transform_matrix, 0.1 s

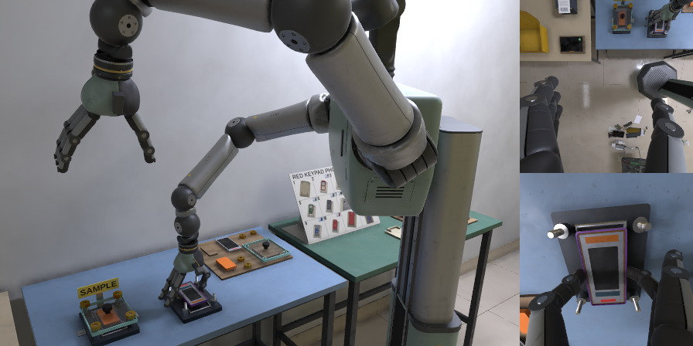R 529 -212 824, 0 -3 -100, 84 54 -2, 54, tips 0 -38 145, 23 87 141, 0 34 146, -23 87 141. L 592 258 1387, 20 -17 -97, -87 -49 -9, 126, tips 0 76 145, 23 -74 147, 0 -74 147, -23 -74 147. Base. Camera 337 1012 1588, -2 -96 -29, -100 1 1
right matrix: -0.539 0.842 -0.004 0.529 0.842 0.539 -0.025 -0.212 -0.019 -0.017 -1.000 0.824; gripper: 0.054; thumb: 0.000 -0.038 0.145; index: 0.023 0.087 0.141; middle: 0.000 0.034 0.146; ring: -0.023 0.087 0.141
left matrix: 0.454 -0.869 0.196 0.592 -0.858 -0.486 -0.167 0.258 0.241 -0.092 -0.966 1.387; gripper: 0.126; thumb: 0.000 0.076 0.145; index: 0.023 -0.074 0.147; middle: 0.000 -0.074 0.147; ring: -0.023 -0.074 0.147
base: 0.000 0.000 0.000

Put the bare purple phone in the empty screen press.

right matrix: -0.539 0.842 -0.004 0.529 0.842 0.539 -0.025 -0.213 -0.019 -0.017 -1.000 0.819; gripper: 0.040; thumb: 0.000 -0.025 0.143; index: 0.023 0.090 0.139; middle: 0.000 0.015 0.142; ring: -0.023 0.090 0.139
left matrix: 0.455 -0.869 0.195 0.591 -0.858 -0.486 -0.166 0.258 0.239 -0.092 -0.967 1.387
